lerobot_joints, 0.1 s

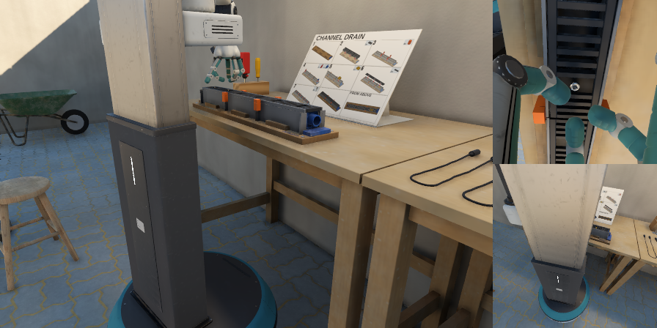R joints -33 24 139 0 17 94, 343 183 971, 0 0 -100, 49 -87 0, 25, tips 0 -20 133, 109 -36 133, 12 16 132, -12 16 133, -113 -37 129. Torso joints 823. Base. Camera -507 -831 1100, 64 69 -34, 73 -68 -1
{"j1.pos": -32.7, "j2.pos": 23.5, "j3.pos": 139.1, "j4.pos": -0.3, "j5.pos": 17.0, "j6.pos": 93.8, "grip.pos": 16, "thumb_x.pos": 0.0, "thumb_y.pos": -20.2, "thumb_z.pos": 132.5, "index_x.pos": 109.2, "index_y.pos": -35.7, "index_z.pos": 132.5, "middle_x.pos": 12.1, "middle_y.pos": 16.4, "middle_z.pos": 132.5, "ring_x.pos": -12.0, "ring_y.pos": 16.5, "ring_z.pos": 132.5, "little_x.pos": -112.6, "little_y.pos": -36.9, "little_z.pos": 129.1, "t1.pos": 822.9, "forward.pos": 0.0, "left.pos": 0.0, "turn_left.pos": 0.0}

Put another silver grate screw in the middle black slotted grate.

{"j1.pos": -32.8, "j2.pos": 22.6, "j3.pos": 139.2, "j4.pos": -0.3, "j5.pos": 17.9, "j6.pos": 93.8, "grip.pos": 15, "thumb_x.pos": 0.0, "thumb_y.pos": -19.2, "thumb_z.pos": 132.5, "index_x.pos": 112.7, "index_y.pos": -36.6, "index_z.pos": 128.9, "middle_x.pos": 11.0, "middle_y.pos": 15.4, "middle_z.pos": 132.4, "ring_x.pos": -11.0, "ring_y.pos": 15.5, "ring_z.pos": 132.5, "little_x.pos": -112.8, "little_y.pos": -36.0, "little_z.pos": 128.9, "t1.pos": 822.9, "forward.pos": 0.0, "left.pos": 0.0, "turn_left.pos": 0.0}
